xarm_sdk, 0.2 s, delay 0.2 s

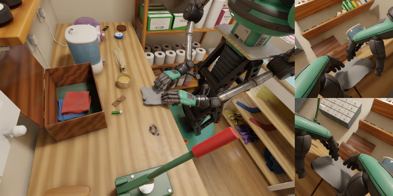R 361 12 3, 62 33 -72, 67 26 69, 83, tips 15 -2 124, 21 96 126, 4 96 125, -12 97 122, -28 97 106. L 350 85 1, 61 -33 -72, -68 26 -69, 84, tips 15 3 125, 21 -96 126, 4 -96 126, -12 -96 122, -28 -98 106. Base. Camera 652 510 614, -24 -58 -78, -96 27 10
right.set_servo_cartesian([361.1, 12.2, 3.1, 135.9, -3.3, 114.4])
right.set_gripper_position(736)
right.move_thumb(14.8, -2.3, 124.2)
right.move_index(21.1, 96.0, 125.5)
right.move_middle(3.7, 95.8, 125.4)
right.move_ring(-12.2, 96.5, 121.9)
right.move_little(-27.8, 97.3, 106.0)
left.set_servo_cartesian([350.0, 85.2, 1.0, -136.3, -3.4, -114.4])
left.set_gripper_position(743)
left.move_thumb(15.2, 3.1, 124.7)
left.move_index(20.9, -95.6, 125.7)
left.move_middle(4.1, -96.1, 125.6)
left.move_ring(-12.4, -96.2, 121.9)
left.move_little(-27.9, -97.5, 105.9)
base.move(0.0, 0.0, 0.0)

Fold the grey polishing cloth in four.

right.set_servo_cartesian([383.6, 18.3, 3.4, 134.7, -3.1, 114.5])
right.set_gripper_position(681)
right.move_thumb(14.8, 3.7, 125.2)
right.move_index(21.1, 94.0, 125.5)
right.move_middle(3.7, 94.8, 125.4)
right.move_ring(-12.1, 90.5, 121.9)
right.move_little(-27.8, 92.3, 108.0)
left.set_servo_cartesian([373.9, 80.7, 1.9, -134.9, -3.3, -114.7])
left.set_gripper_position(697)
left.move_thumb(15.2, -0.9, 125.7)
left.move_index(20.9, -93.6, 125.7)
left.move_middle(4.1, -95.1, 125.6)
left.move_ring(-12.4, -94.2, 121.9)
left.move_little(-27.9, -95.5, 106.9)
base.move(0.2, 0.1, 0.0)
